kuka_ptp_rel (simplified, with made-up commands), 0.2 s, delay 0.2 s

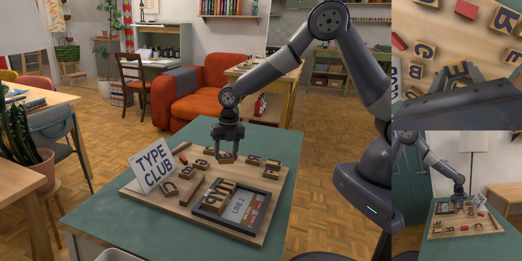R joints 29 48 80 0 52 64, 493 -244 92, 0 0 -100, -100 6 0, 55. Torso joints 507. Base. Camera 781 550 540, -20 -90 -39, -98 21 2

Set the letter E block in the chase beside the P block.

PTP_REL {A1 -3.94, A2 0.13, A3 -0.88, A4 -0.16, A5 0.71, A6 -16.38}
GRIP(44.9)
